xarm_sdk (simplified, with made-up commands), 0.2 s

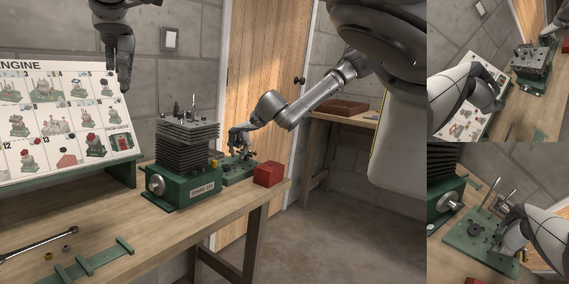R 625 -270 81, 0 0 -100, 100 0 0, 10, tips 15 32 134, 17 69 135, 7 47 80, -11 43 71. L 594 193 352, 0 0 -100, -81 58 0, 11, tips 15 -31 134, 16 -71 136, 7 -47 80, -11 -44 71. Base. Camera 43 512 422, 64 -71 -29, -73 -68 6
right.set_servo_cartesian([624.6, -270.1, 80.8, 179.8, -0.1, 89.8])
right.set_gripper_position(81)
right.move_thumb(15.5, 31.7, 134.1)
right.move_index(16.7, 69.0, 135.4)
right.move_middle(6.8, 46.6, 80.4)
right.move_ring(-10.5, 43.2, 71.0)
left.set_servo_cartesian([594.5, 193.4, 352.5, 179.8, -0.1, -125.6])
left.set_gripper_position(92)
left.move_thumb(15.4, -31.4, 133.8)
left.move_index(16.2, -70.8, 135.7)
left.move_middle(6.8, -46.8, 79.9)
left.move_ring(-10.7, -43.8, 70.9)
base.move(0.0, 0.0, 0.0)

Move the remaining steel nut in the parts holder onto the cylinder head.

right.set_servo_cartesian([626.0, -262.4, 65.0, 179.8, -0.1, 89.8])
right.set_gripper_position(80)
right.move_thumb(15.3, 31.7, 134.2)
right.move_index(16.6, 69.4, 135.5)
right.move_middle(6.7, 46.5, 80.3)
right.move_ring(-10.6, 43.4, 70.8)
left.set_servo_cartesian([595.1, 193.3, 352.1, 179.8, -0.2, -125.6])
left.set_gripper_position(89)
left.move_thumb(15.3, -31.4, 133.8)
left.move_index(15.9, -71.1, 135.6)
left.move_middle(6.5, -47.0, 79.7)
left.move_ring(-11.0, -43.9, 70.7)
